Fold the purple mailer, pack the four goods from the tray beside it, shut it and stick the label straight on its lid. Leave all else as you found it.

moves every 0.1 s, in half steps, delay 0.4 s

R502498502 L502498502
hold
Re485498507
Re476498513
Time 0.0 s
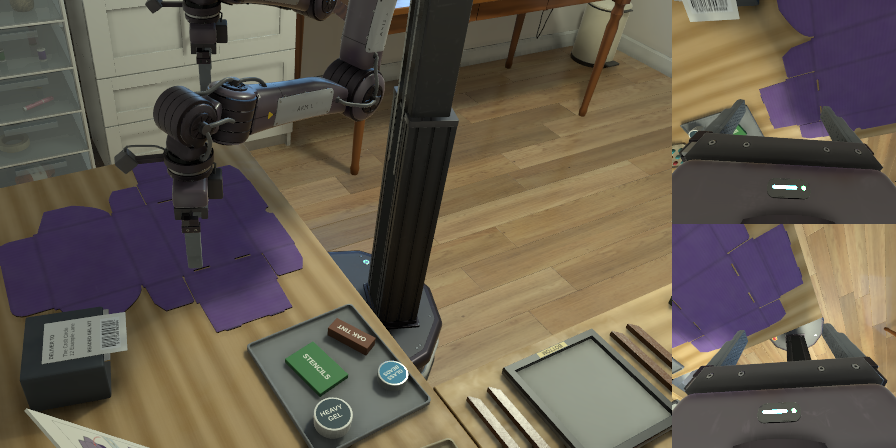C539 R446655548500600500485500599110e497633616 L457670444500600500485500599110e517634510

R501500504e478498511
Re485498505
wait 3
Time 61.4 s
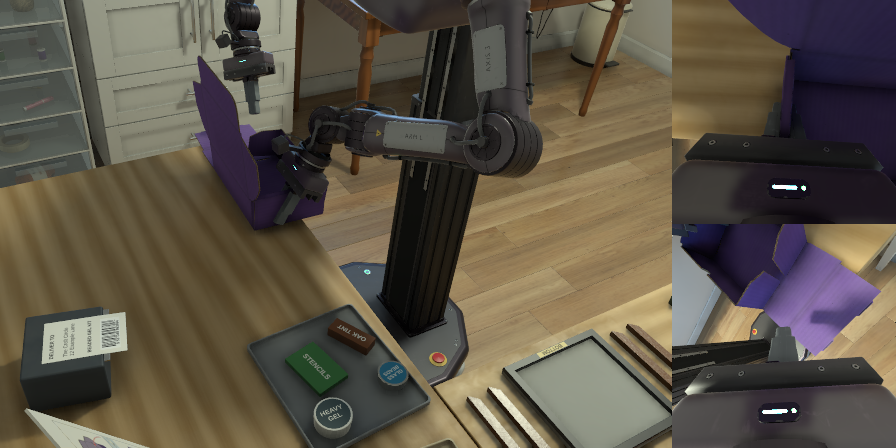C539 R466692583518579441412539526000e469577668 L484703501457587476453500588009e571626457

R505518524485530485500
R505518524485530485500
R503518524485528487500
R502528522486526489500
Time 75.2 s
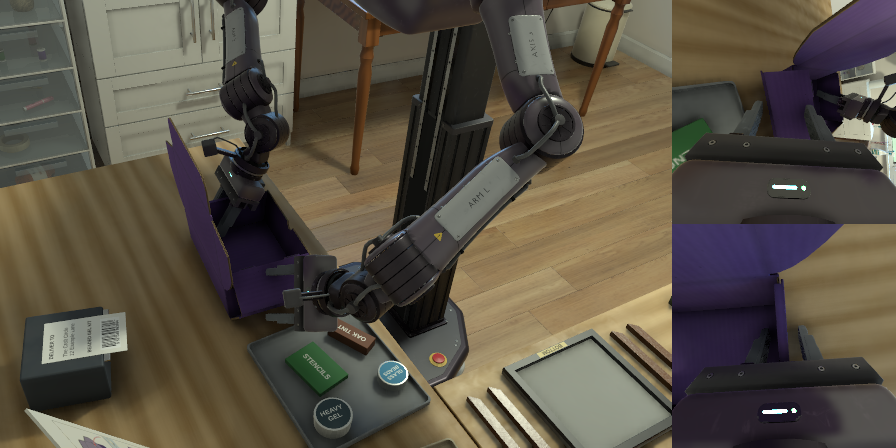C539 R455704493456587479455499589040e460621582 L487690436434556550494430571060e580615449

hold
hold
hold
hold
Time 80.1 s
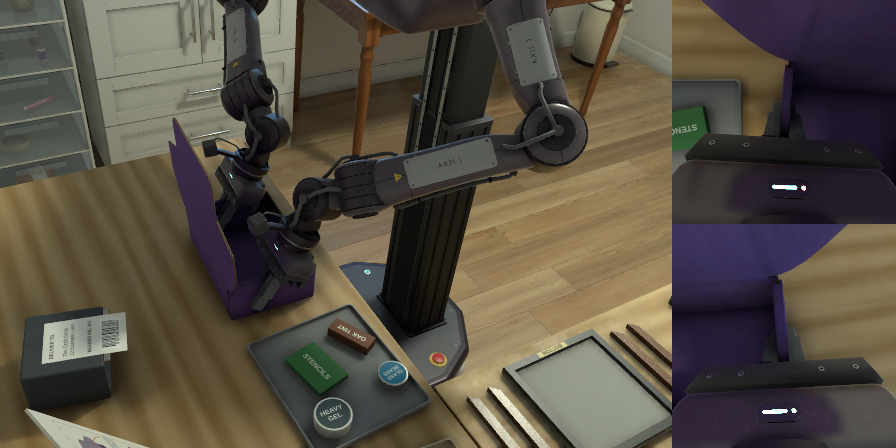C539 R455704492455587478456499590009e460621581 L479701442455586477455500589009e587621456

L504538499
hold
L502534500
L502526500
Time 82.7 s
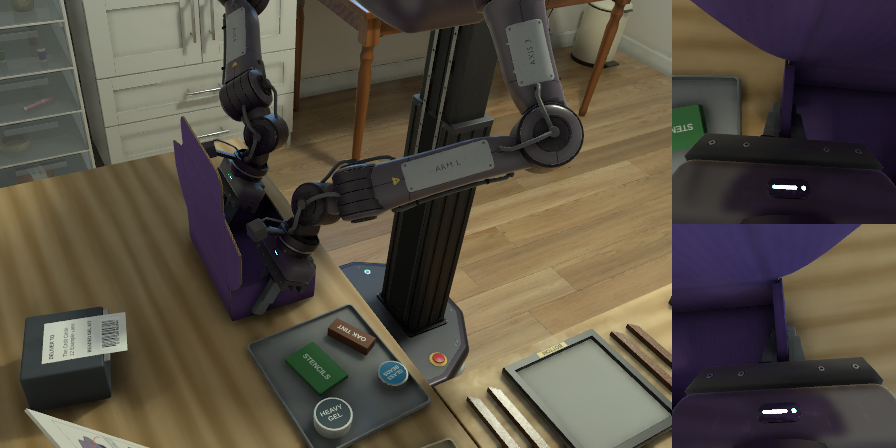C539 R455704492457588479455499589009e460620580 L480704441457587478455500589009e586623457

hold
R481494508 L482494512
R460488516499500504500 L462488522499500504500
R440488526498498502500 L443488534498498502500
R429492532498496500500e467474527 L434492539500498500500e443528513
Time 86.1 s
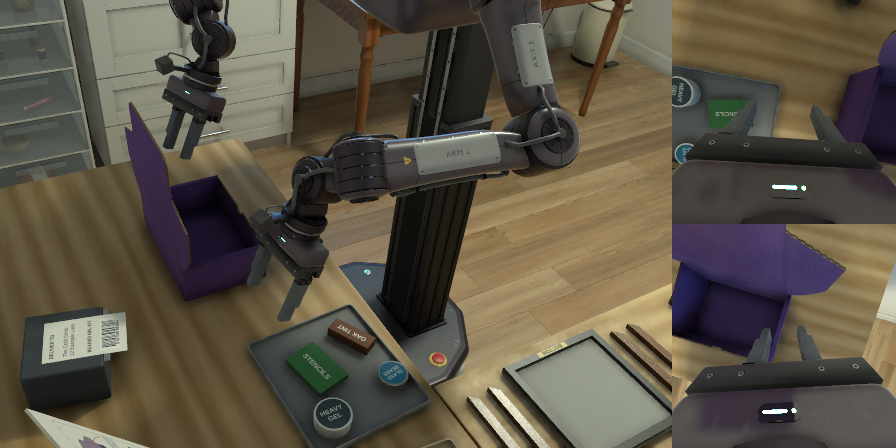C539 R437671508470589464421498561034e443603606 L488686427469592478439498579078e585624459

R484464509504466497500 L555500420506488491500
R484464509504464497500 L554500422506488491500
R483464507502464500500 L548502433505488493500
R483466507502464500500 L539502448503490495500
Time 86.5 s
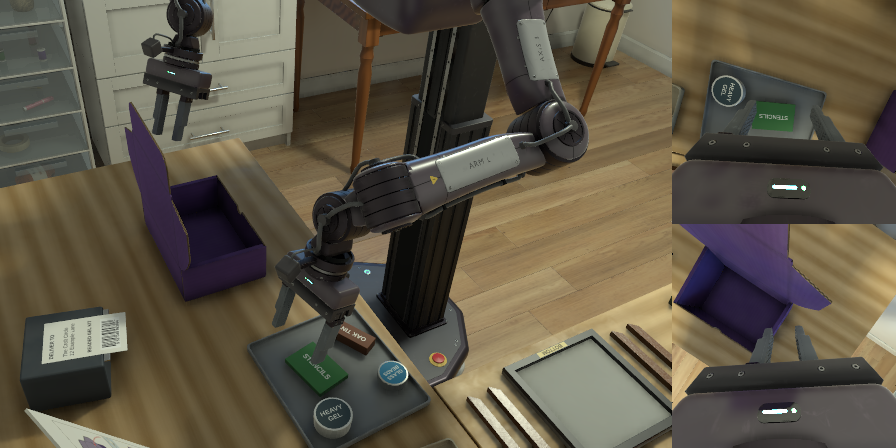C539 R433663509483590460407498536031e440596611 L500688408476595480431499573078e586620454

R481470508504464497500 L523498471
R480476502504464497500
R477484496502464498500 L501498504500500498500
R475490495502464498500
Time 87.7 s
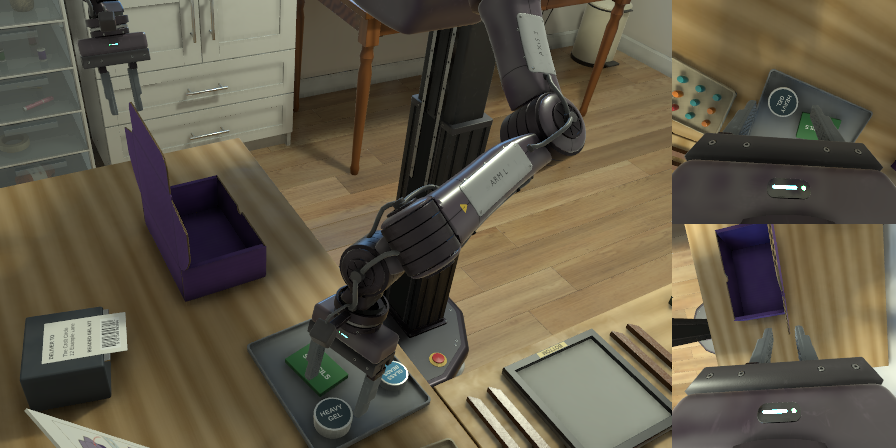C539 R417651506519592467410503456031e436578597 L513689388485597483424500565078e581614448

hold
R502500502
hold
hold
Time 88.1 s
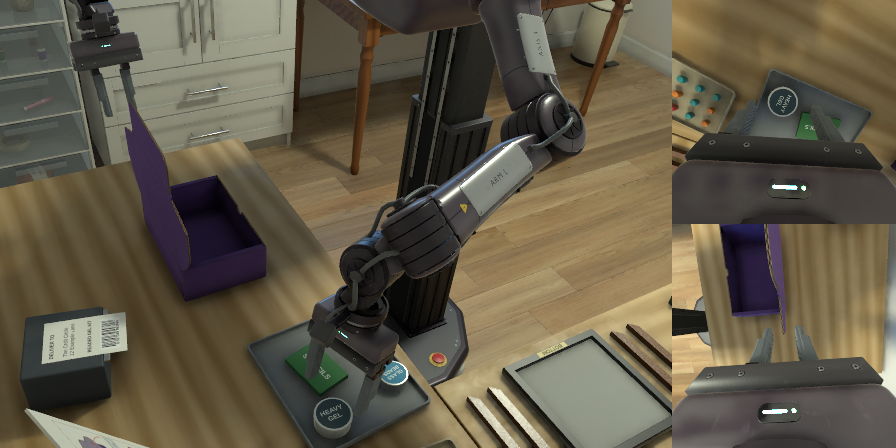C539 R415651505521593469413504451031e437576591 L513689389485597483424500565078e581615448

R505498503
hold
hold
R501500504
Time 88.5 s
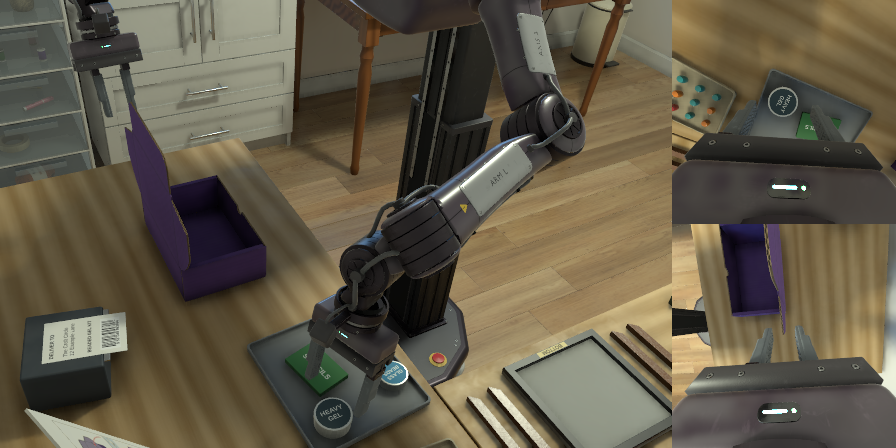C539 R415651505521593469413504451031e437576591 L513689389485597483424500565078e581615448

hold
L500510502498500500497
L500534502
L501548504500500500500
L500546502
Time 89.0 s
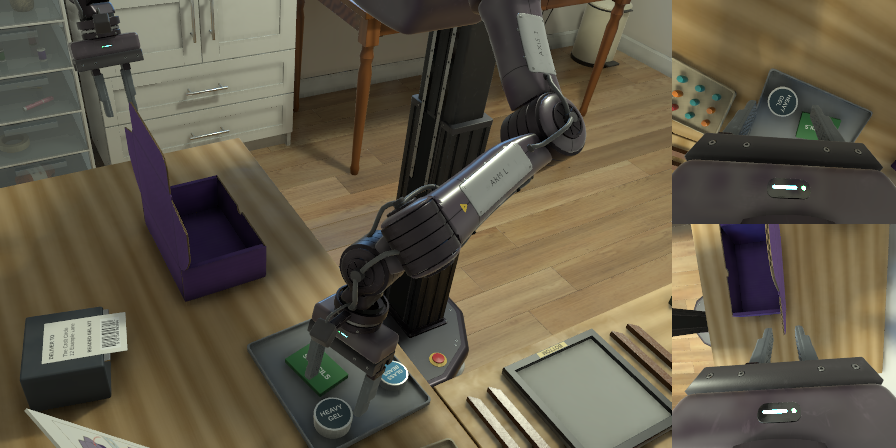C539 R415651505521593469413504451031e437576591 L513689389485597483424500565078e581615448

L500540500
L500532502500500500497
L503518504
R503498504
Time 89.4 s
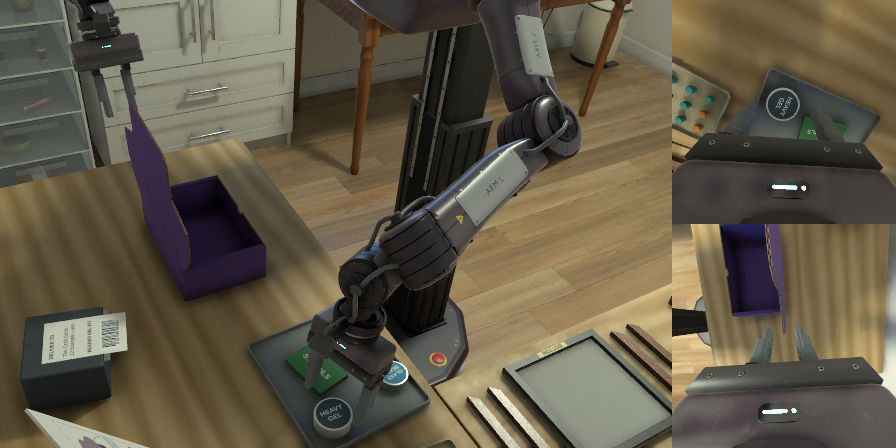C539 R415652505521593469413504451031e437576591 L513696389485597483424500565078e580616449

hold
L500498502498500500497
L500498502
L501498504500500500497
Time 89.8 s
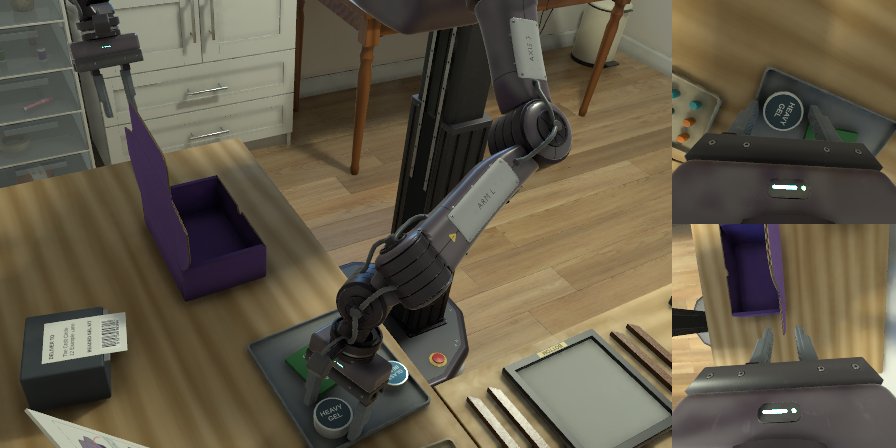C539 R415652505521593469413504451031e437576591 L513703388485597483424500565072e578618450

hold
L501496504500500500497
hold
L502496502500498500497
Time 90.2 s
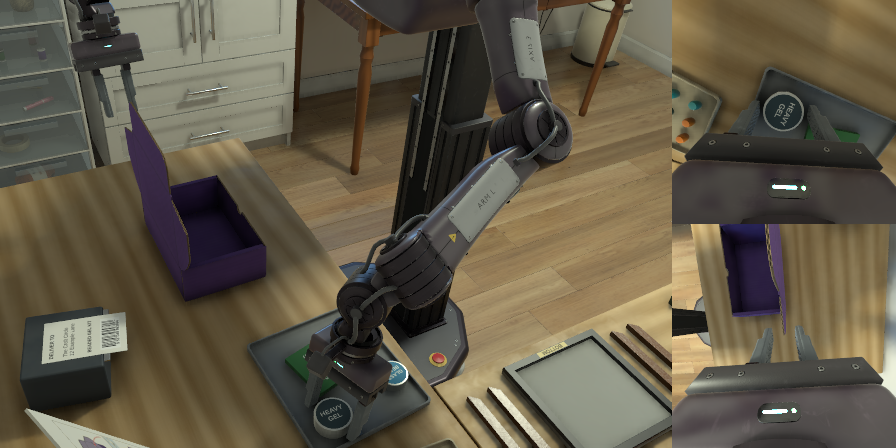C539 R416652505521593469413504451031e437576591 L513703388485597482424500565069e578618451

hold
L501498504500500500497
L501498504
L501498504500500500497
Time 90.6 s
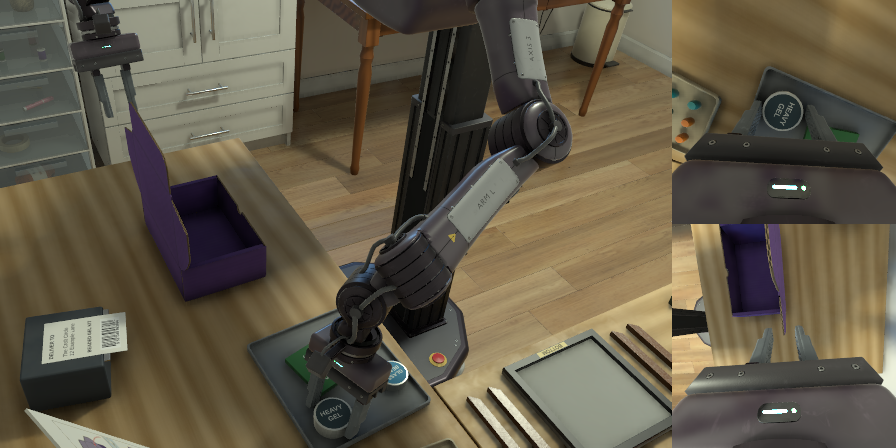C539 R416652505521593469413504451031e437576591 L512703388485597483424500565063e578618451

hold
L500498502498500500497
hold
L503498504500500500500
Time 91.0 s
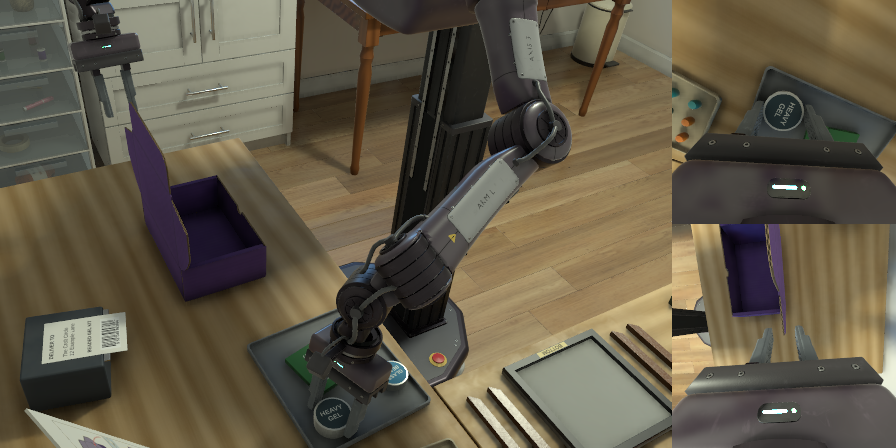C539 R416652505521593469413504451031e437576591 L513703388485597483424500565057e578618451

hold
hold
L500464502
L500434502
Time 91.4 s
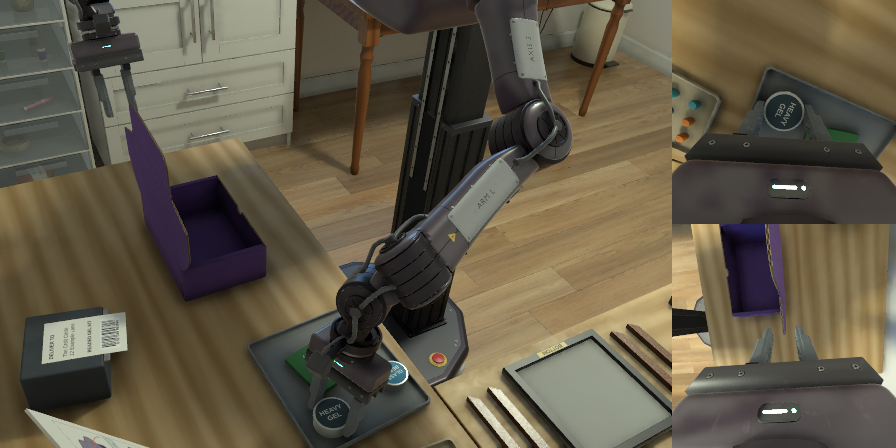C539 R416652505521593469413504451031e437576591 L513703388485597482424500565055e578618451

L502450502
L503482504
hold
hold
L482492534500504500500
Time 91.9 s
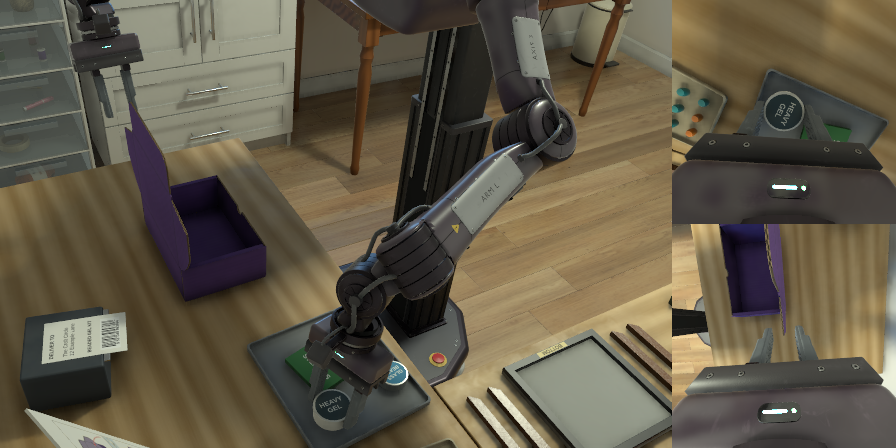C539 R415652505521593469413504451031e437576591 L512696388485597482424500565055e580617450

L462486567500508500500
L451480583500508500500
L447480592500510500500
L445480594500510500500
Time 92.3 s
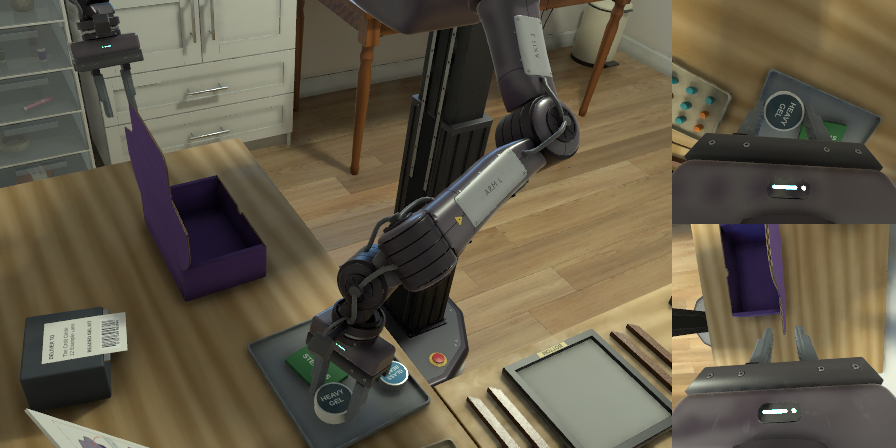C539 R415652505521593469413504451031e437576591 L513694388486597482424500565055e580616449

L445480592500510500500
L443480591500512500500
L444480590500510500500e462502495
L445480592500510502500e464486481
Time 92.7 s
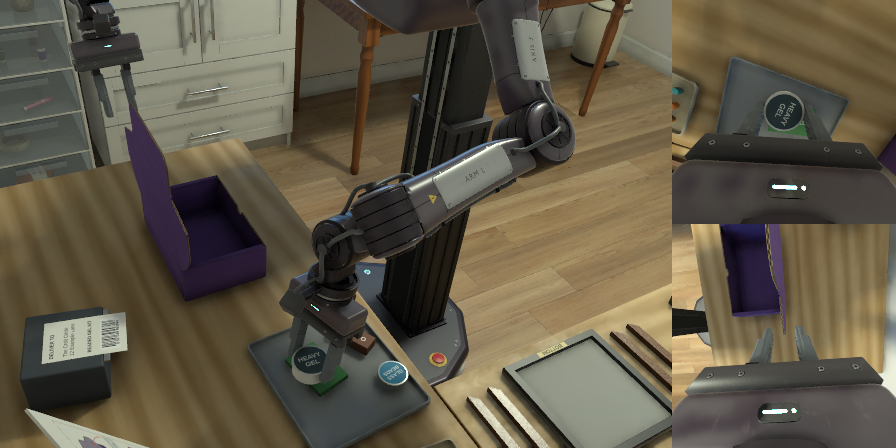C539 R415652505521593469413504451031e437576591 L502691405484597483428500570055e580620452

L447480594500510500500e457482478
L450484596502510500500e449482479
L454488597502512500500e446484484
L459492600500512500500e443486489
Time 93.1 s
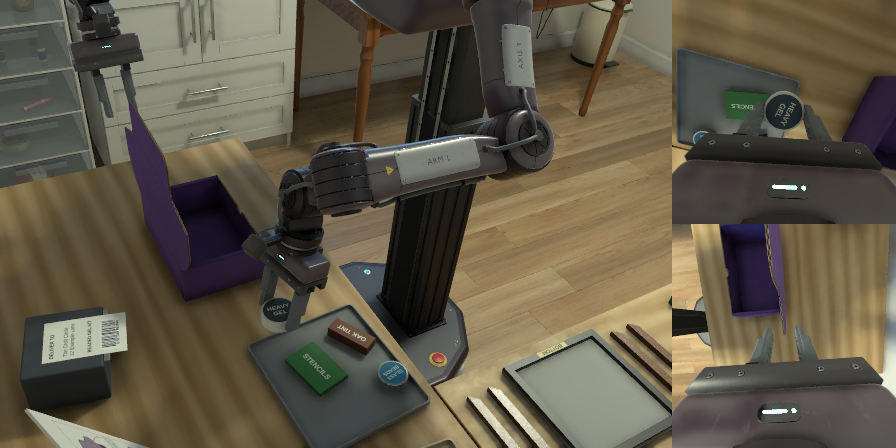C539 R415652505521593469413504451031e437576591 L489687425483597484434501575055e574623454

L461494601500510500500e439486492
L461496603500510500500e432486497
L461498601502510500500e427486502
L462510597502510500500e426486508
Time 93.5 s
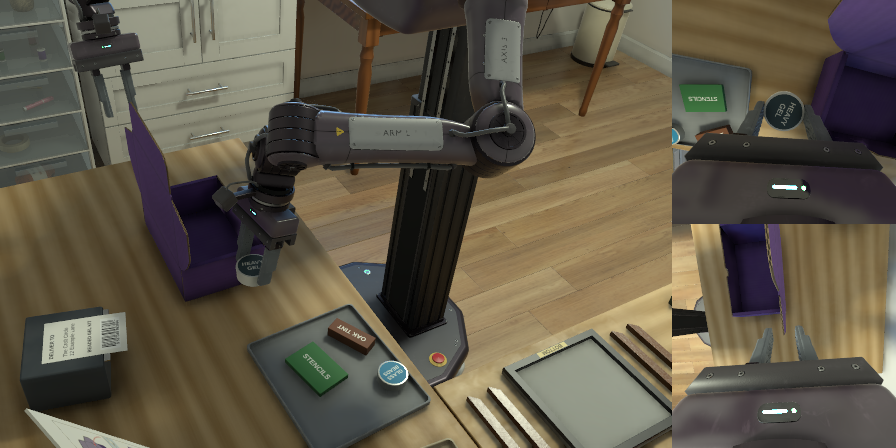C539 R415652505521593469413504451031e437576591 L478684446482597486441500580055e564619450

L466526586500510500500e433488511
L478548551e460500514
L489564518e489512514
L496560503
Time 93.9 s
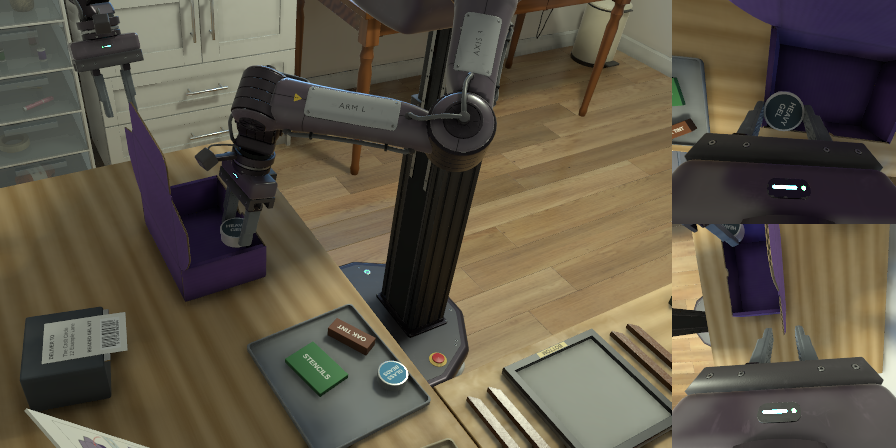C539 R415652505521593469413504451031e437576591 L468684468481597488447500585055e550616449

L500548498e505518513
L502536498e506516511
L500524500500500502509
L500510500
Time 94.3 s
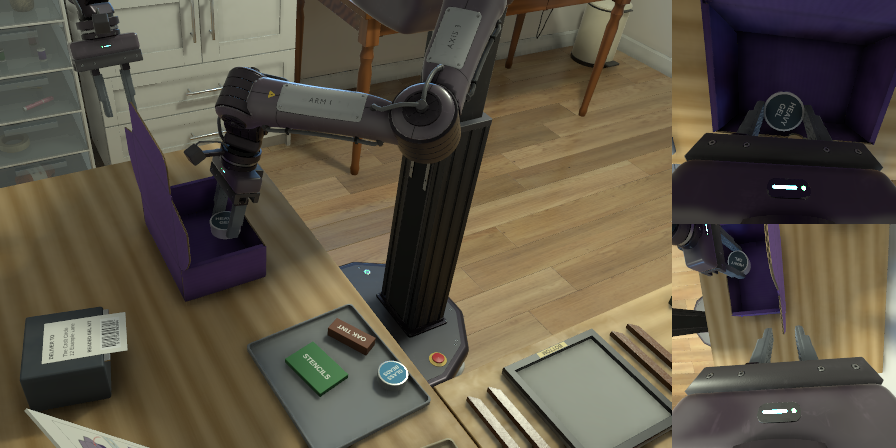C539 R415652505521593469413504451031e437576591 L462694480481597488451501587055e541616451

L502502502
hold
hold
hold
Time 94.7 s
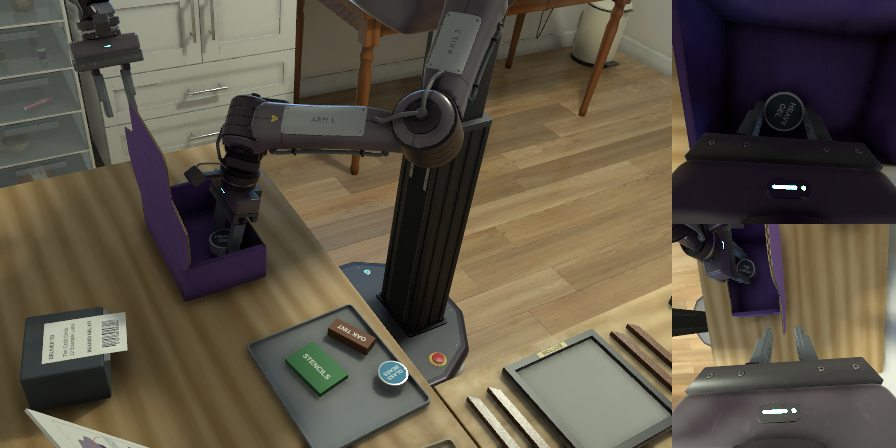C539 R415652505521593469413504451031e437576591 L462703480480597488450500587055e542619454

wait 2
L505478503
L511452506
L515430505
L521422494500500498497e496474480
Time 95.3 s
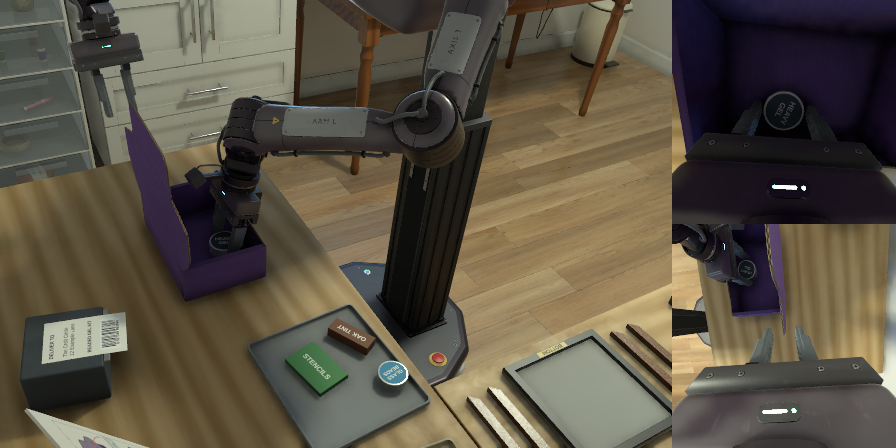C539 R415652505521593469413504451031e437576591 L462703480480597489451500587064e542619454

L524440458e514464467
L527466421
L530486402
L530496402500502502500
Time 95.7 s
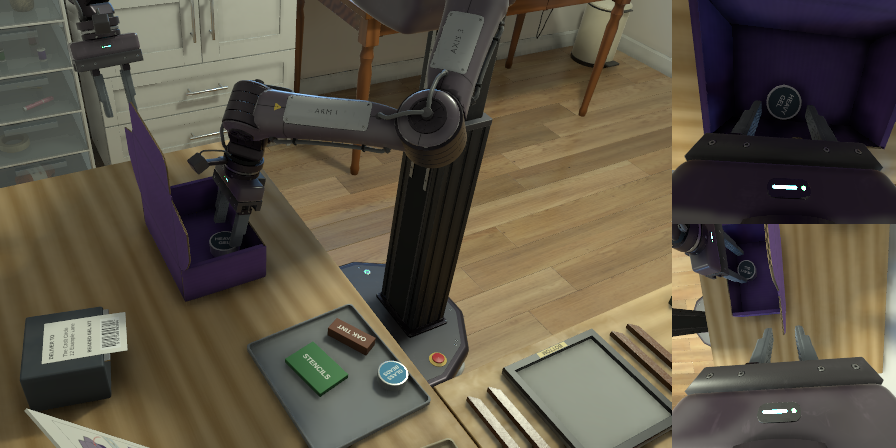C539 R415652505521593469413504451031e437576591 L464694480480597489451500587064e543617452

L535500418500510502497
L543502439500520500500
L547502458498528500497
L549502470498534500500
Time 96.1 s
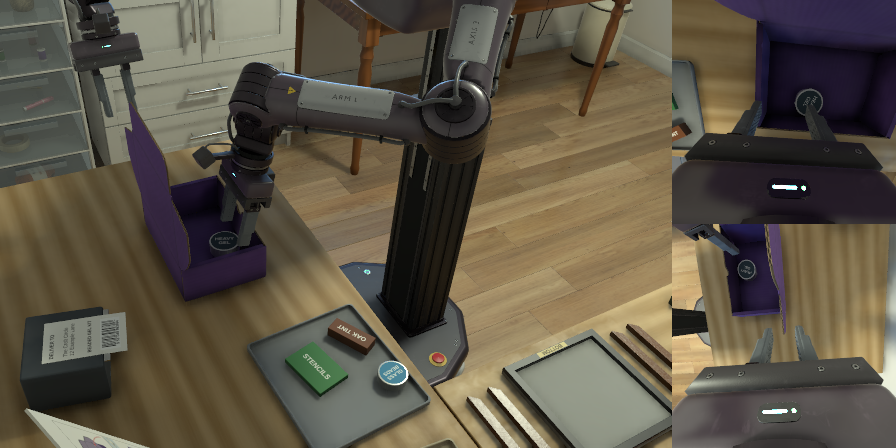C539 R415652505521593469413504451031e437576591 L469685466481597489451500587061e551610444

L552502475500536500497
L554504475500536500500
L554504475500536500500
L552504475500536500500
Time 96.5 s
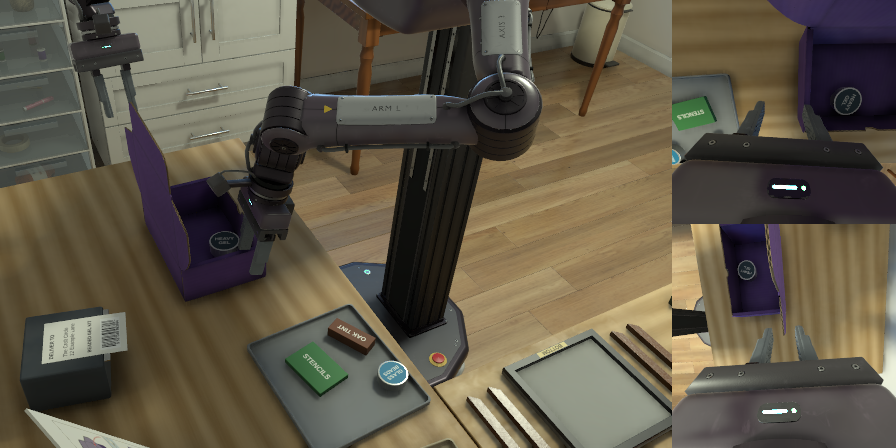C539 R416652505521593469413504451031e437576591 L478686450479597491463500593055e565603439

L552504475500538500500
L554504475500538500500
L554502475500536500500
L554502475500536500500
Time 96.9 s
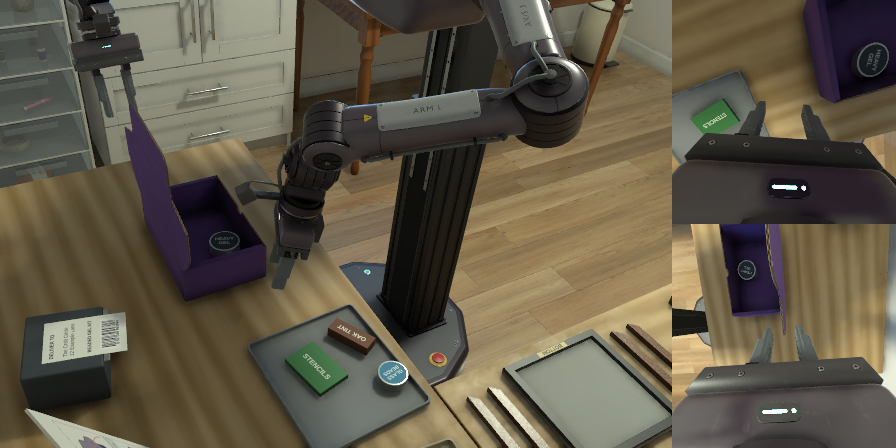C539 R416652505521593469413504451031e437576591 L490687444477597498491500600052e577596437

L554504475500536500500
L554504475500536500500
L554504475498536500500
L551502478498532500500
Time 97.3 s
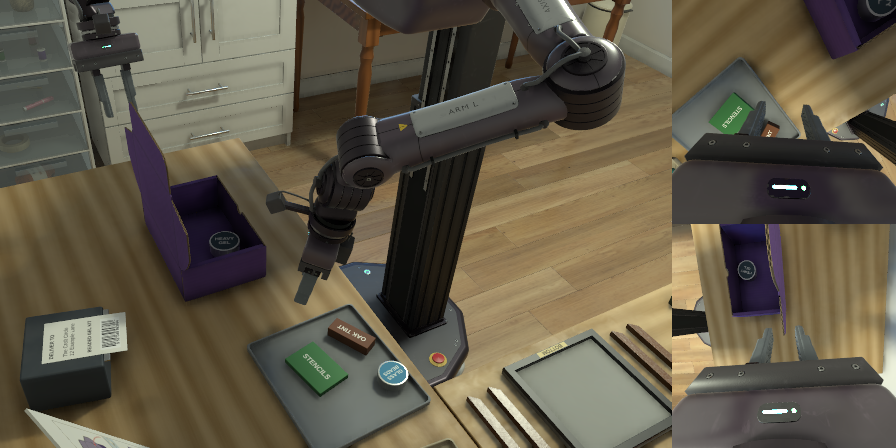C539 R416652505521593469413504451031e437576591 L502688438477597505519500598052e585588437

L530500488500520500500
hold
hold
hold
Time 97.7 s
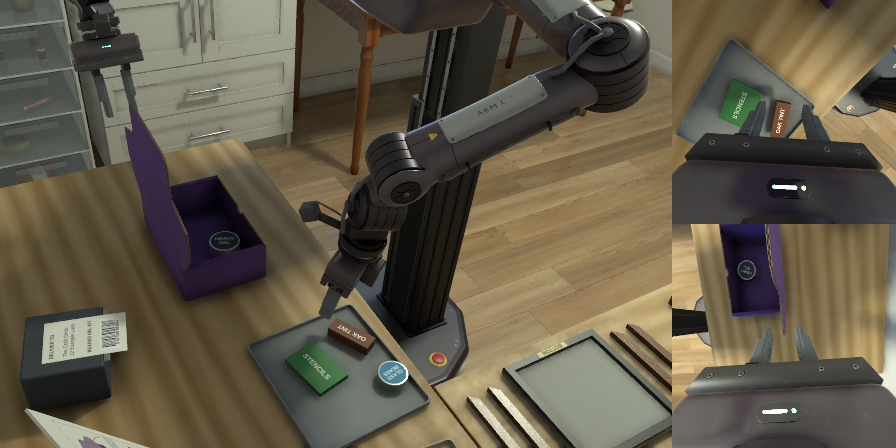C539 R416652505521593469413504451031e437576591 L514689432479597510546500589052e591582438

L501498504
hold
hold
L503498504
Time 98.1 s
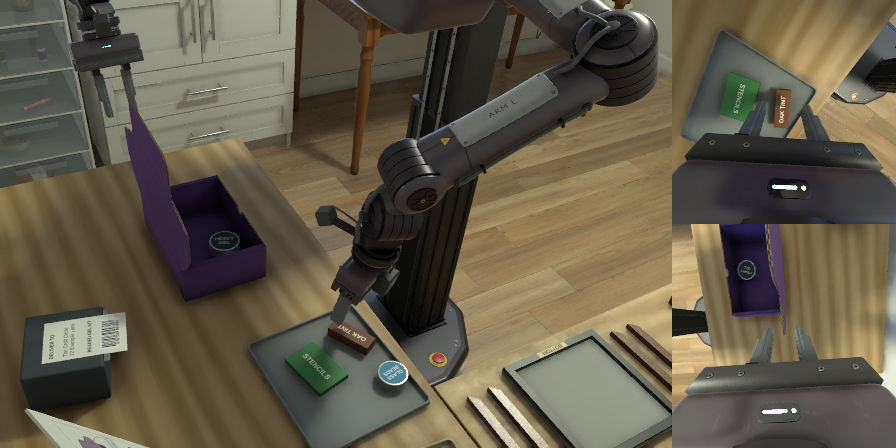C539 R415652505521593469413504451031e437576591 L517690430480597512554500584052e592581438

hold
hold
hold
L500524502500500500497
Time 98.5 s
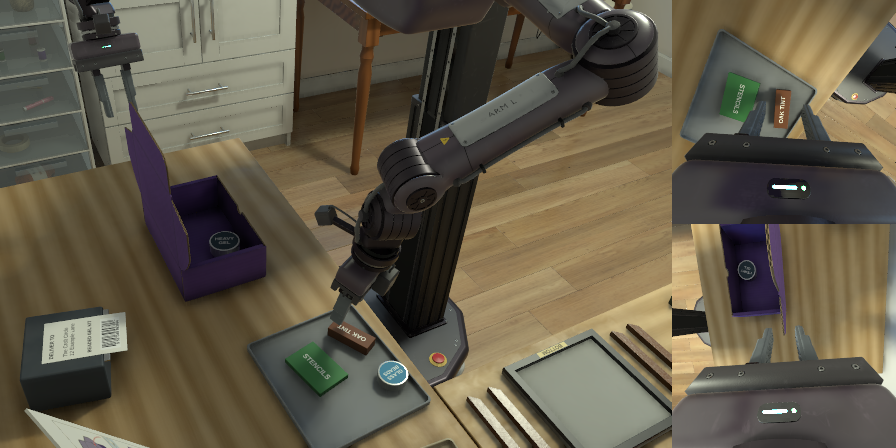C539 R416652505521593469413504451031e437576591 L518690430480597512554500584052e592581438

L500548500
L500552502
L500546500498502498497
L500538502
L500526502
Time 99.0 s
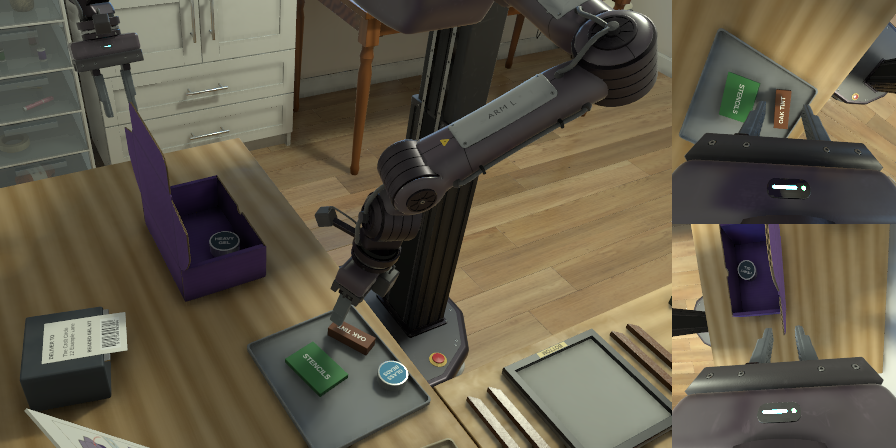C539 R416652505521593469413504451031e437576591 L518692430480597512554500584052e591582438

L502512502
hold
hold
L500498502500500500497
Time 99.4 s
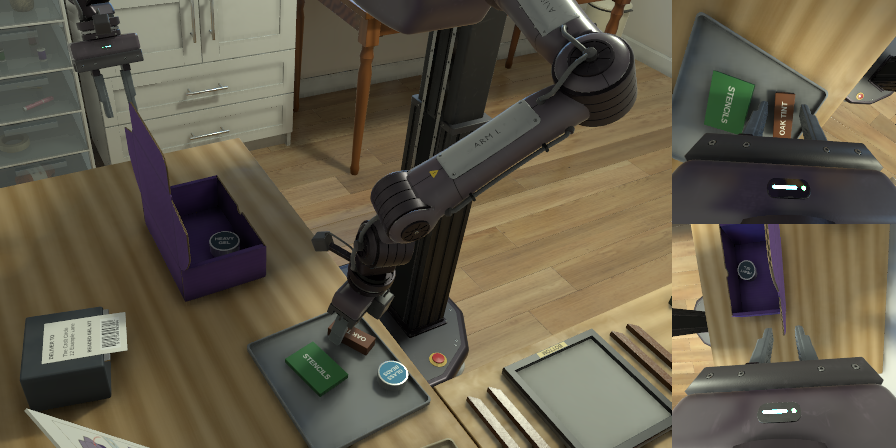C539 R415652505521593469413504451031e437576591 L517703430481598512554500584046e588589438

hold
hold
hold
hold
L501498504500500500497
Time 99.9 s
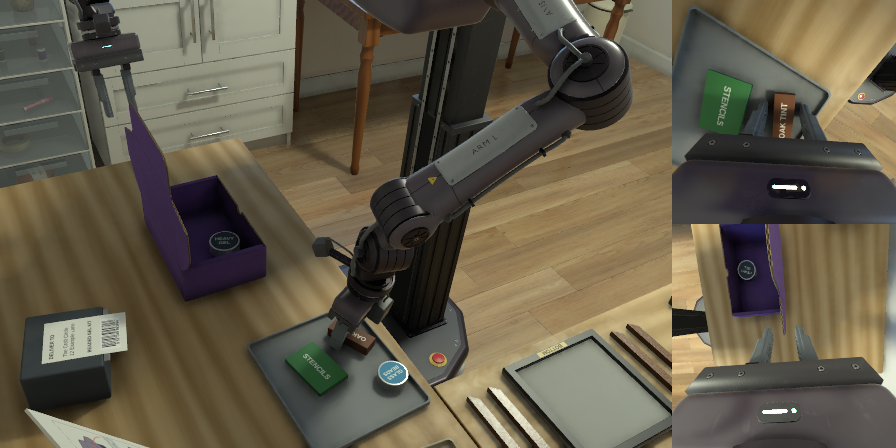C539 R416652505521593469413504451031e437576591 L518705430482598512554500584046e587590438

hold
L500498502500500500497
hold
L500496502500500500497
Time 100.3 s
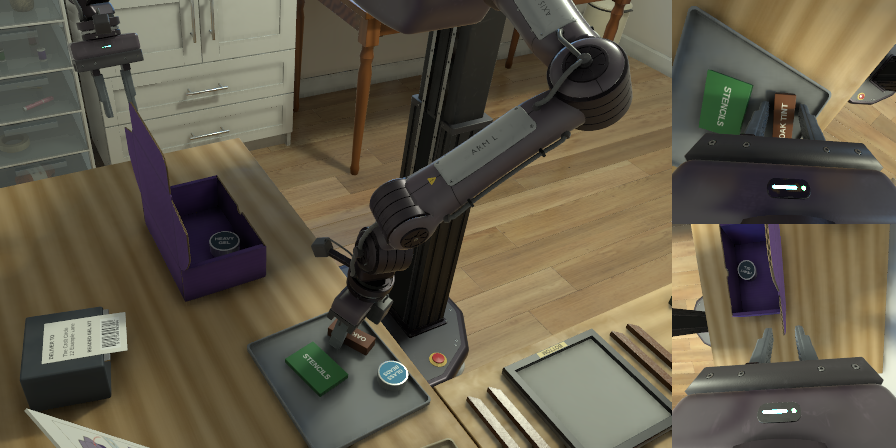C539 R416652505521593469413504451031e437576591 L517705430481598512554500584040e587590438

hold
L500498502498500500497
hold
L503498504500500500497
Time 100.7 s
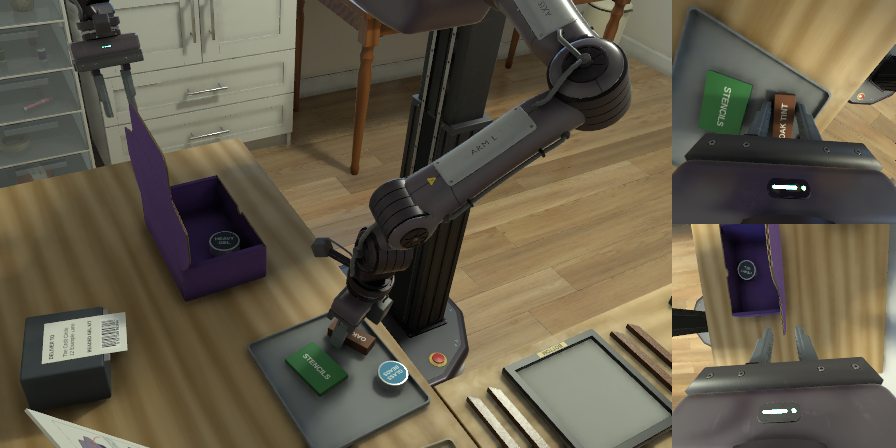C539 R416652505521593469413504451031e437576591 L517705430482598512554500584037e587590438

hold
L502498502500500500497
L500498502
hold
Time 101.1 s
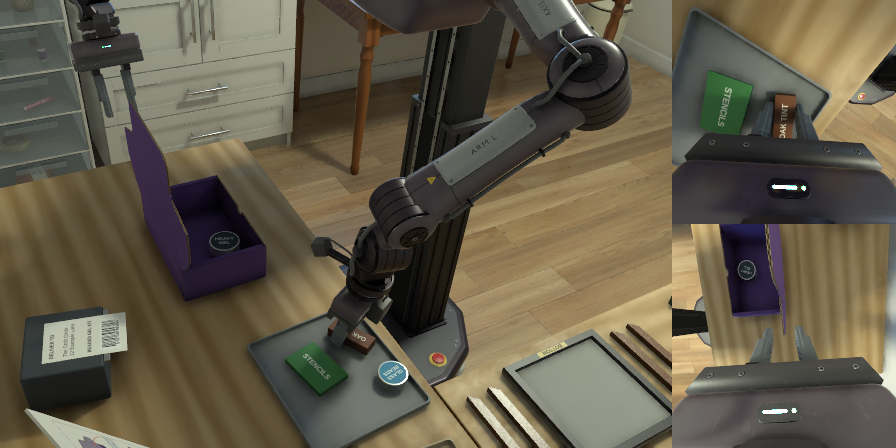C539 R416652505521593469413504451031e437576591 L517705430482598512554500584028e587590438

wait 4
L500498502
L500498500
hold
L500498502
hold
L501492504
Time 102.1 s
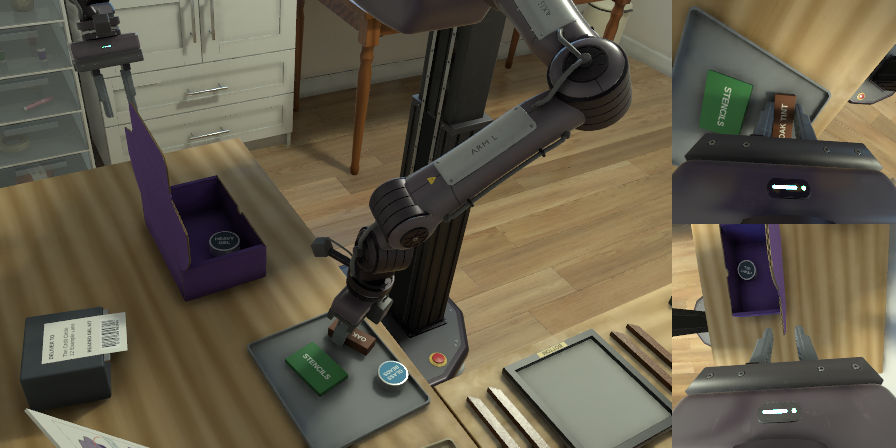C539 R416652505521593469413504451031e437576591 L517705430482598512554500584027e587590438

L501464504
L500438502
L502454502
hold
hold
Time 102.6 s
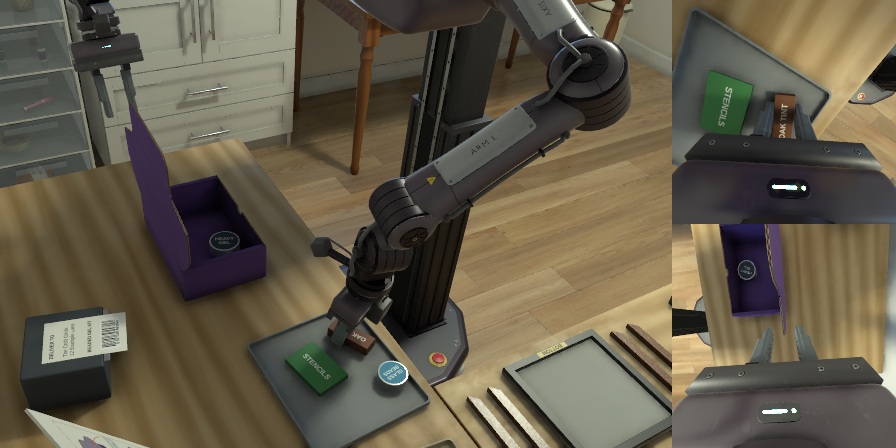C539 R416652505521593469413504451031e437576591 L517704430482598512554500584027e587590438

L500498502
L497496505500498500500
L476490511500484500500
L452484518500470500500
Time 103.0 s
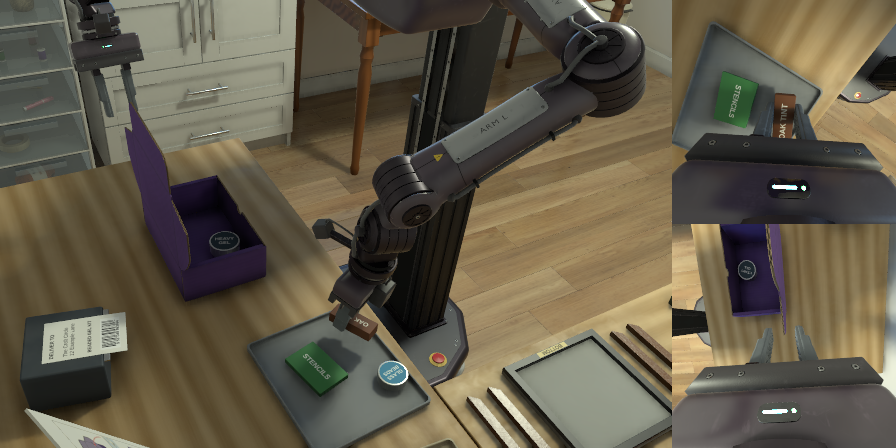C539 R416651505521593469413504451031e437576591 L517696430482598512554500584027e590585438

L443480519500466500500
L445480519500464500500e471520496
L444480517498464500500e471518496
L445480519498464500500
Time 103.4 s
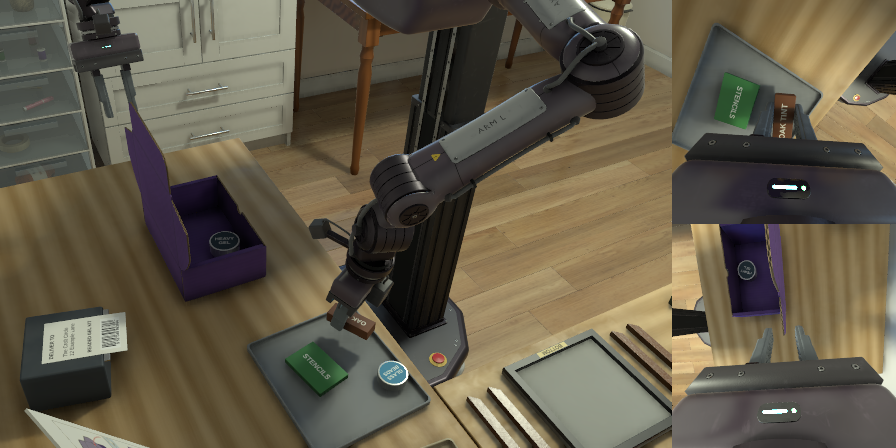C539 R416652505521593469413504451031e437576591 L515695430481598511550500587027e589586438

L445482519500464500500
L445482519500464500500
L445480519500464500500
L445480521500466500500
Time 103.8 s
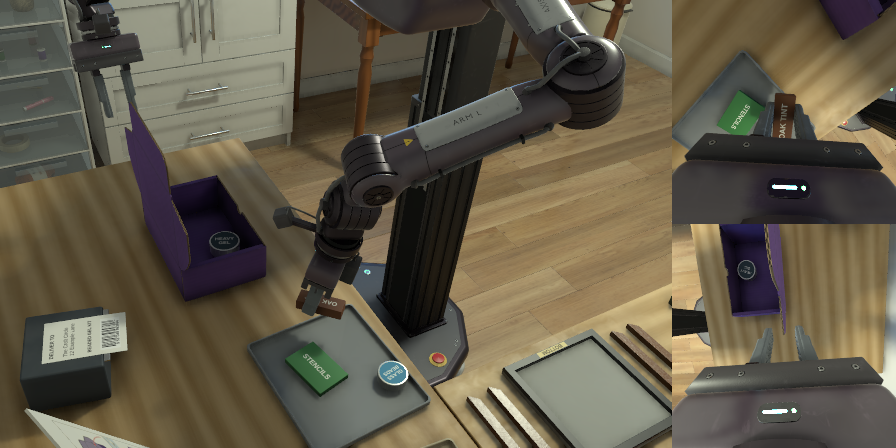C539 R415652505521593469413504451031e437576591 L502691434478598505524500597027e584590437

L443482523500466500500
L442484528500466500500
L435488543500470500500
L426492559500474500500
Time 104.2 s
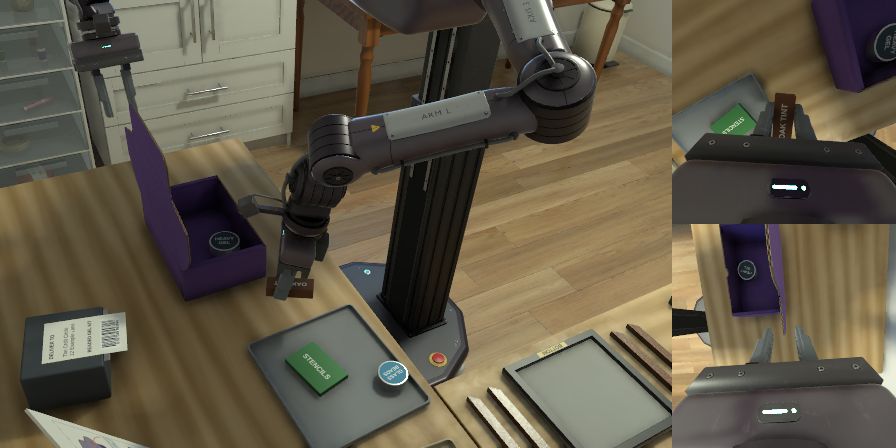C539 R415652505521593469413504451031e437576591 L488687438478598499493500600027e573597437

L421492566498476500500
L422496568498476500500
L430518561500478500500e412524538
L441540550500482500500
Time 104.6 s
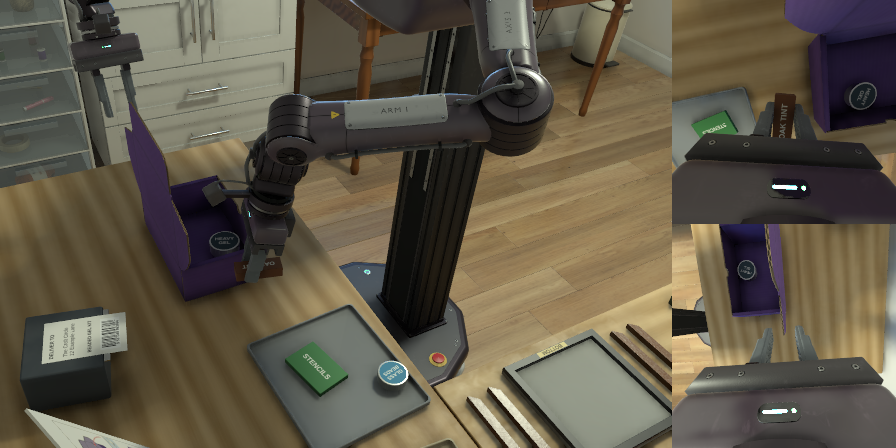C539 R416652505521593469413504451031e437576591 L476684444479598494472500596027e563602439

L464556525
L487564507
L500558498
L502544498
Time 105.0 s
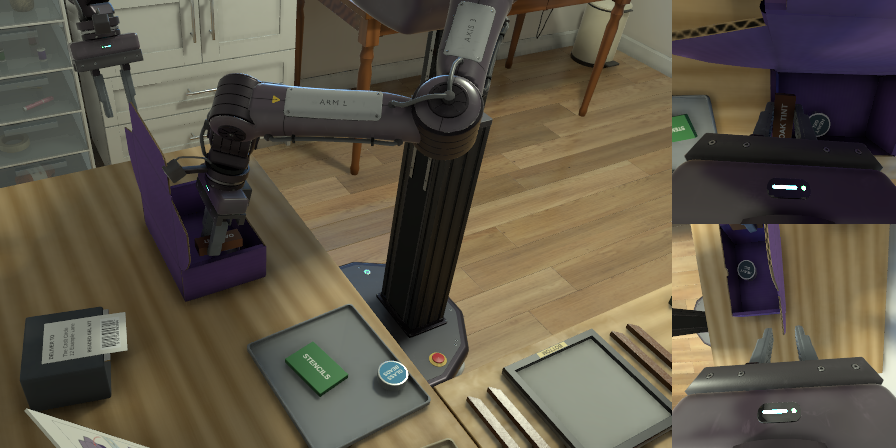C539 R415652505521593469413504451031e437576591 L458686458480598490455500589027e544609446

L500534500
L500524500500498500509
L500510500
hold
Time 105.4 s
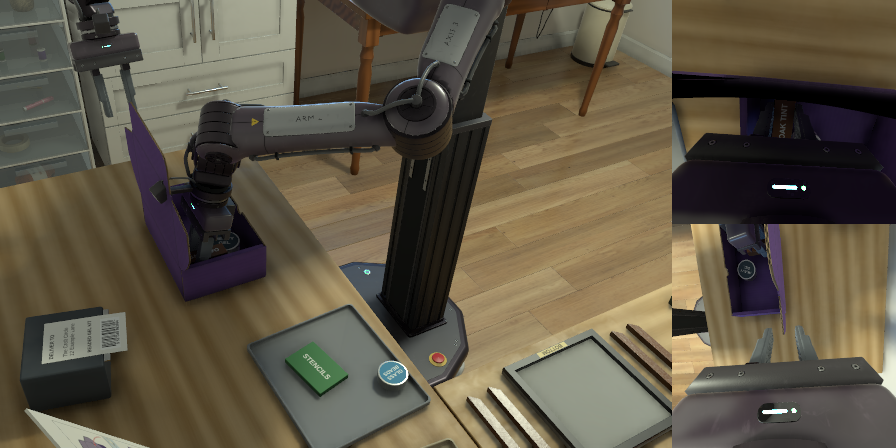C539 R415652505521593469413504451031e437576591 L453699461481598489451500587027e538614451

hold
hold
hold
hold
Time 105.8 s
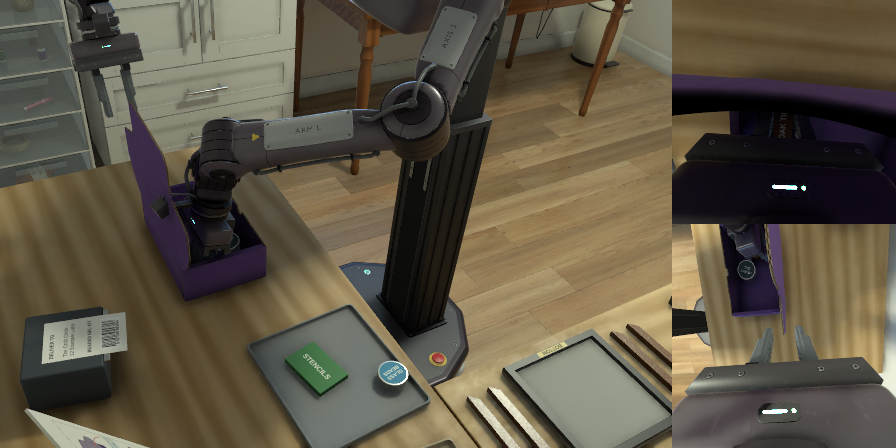C539 R415652505521593469413504451031e437576591 L452705461481598489451500587034e537616453

L507478505
L511456506
L516436507
L522426506500500500540e508478480
L543434491500498500540e527474472
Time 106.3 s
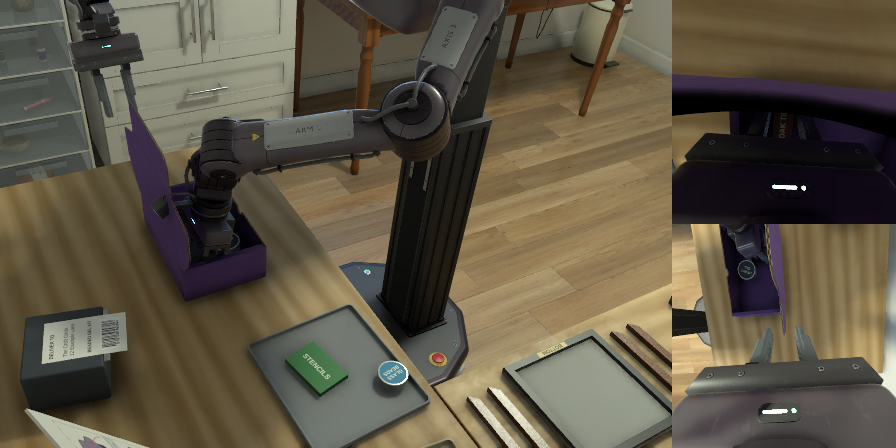C539 R415652505521593469413504451031e437576591 L452704461481598489451500587036e537616453

L564452473500494500540
L579474456500492500540
L583494445500492500540
L577502436500492500540
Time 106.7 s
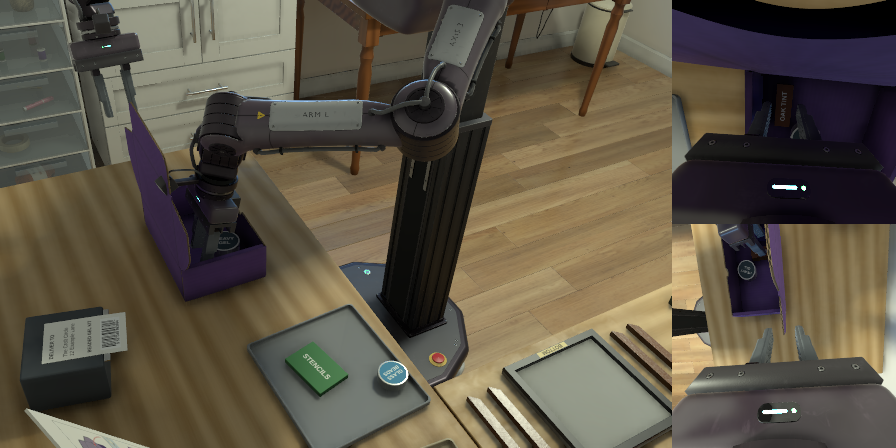C539 R415652505521593469413504451031e437576591 L455692462480597489451500587036e541612449

L570506429500492498535
L565506426500490500500
L565506426500490500500
L565506424500492500500
